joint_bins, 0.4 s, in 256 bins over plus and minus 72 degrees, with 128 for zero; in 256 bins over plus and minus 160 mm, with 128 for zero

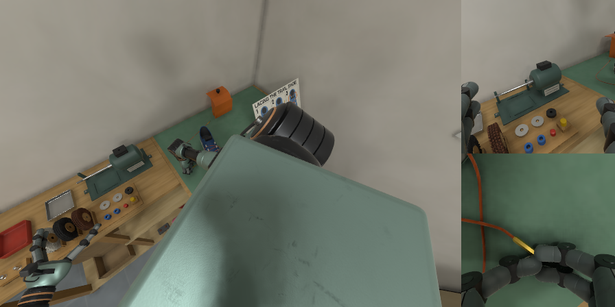R joints 23 9 48 5 -72 -113, 502 -334 804, -3 -6 -100, -31 95 -5, 0, tips 0 -5 128, 12 5 130, -12 3 130. L joints 5 12 87 86 -53 -1, 589 134 1075, 62 -76 -19, -78 -59 -20, 126, tips 0 75 145, 12 -74 147, -12 -74 147. Torso joints 901. Base. Head -62 57. Camera 86 -62 1649, 25 -48 -84, -89 -46 0

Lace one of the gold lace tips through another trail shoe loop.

128 128 128 128 128 128 0 128 128 128 128 128 128 128 128 128 128 128 128 128 128 128 255 128 128 128 128 128 128 128 128 128 128 128 128 128 128 128
